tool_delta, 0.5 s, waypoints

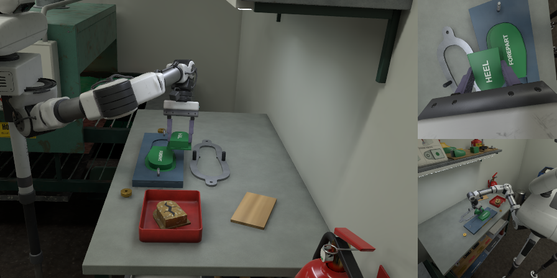R -67 513 1250, 0 94 -35, -100 0 0, 56. Base. Camera 607, 2 38 93, 100 -5 0

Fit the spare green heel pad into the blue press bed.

R408561476502500495484 B500500500
